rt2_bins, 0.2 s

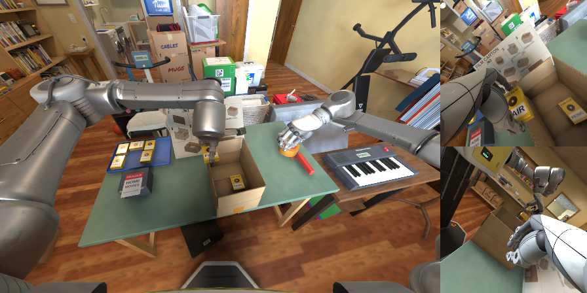R 555 -275 1032, -3 30 -95, -30 91 30, 10, tips 16 37 134, 25 63 135, 6 64 135, -11 64 131. L 516 35 1050, -4 2 -100, -97 -22 4, 51, tips 11 -5 134, 16 -96 135, 7 -49 68, -11 -46 60. Base. Head 0 46. Camera 138 -2 1466, 69 0 -72, 0 -100 0

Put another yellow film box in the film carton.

0 128 128 128 128 128 128 230 128 128 128 128 128 128 128 128 128 128 128 128 119 102 123 128 129 128 168 128 128 128 128 128 128 128 128 128 128 128 128 128 128 128 128 128
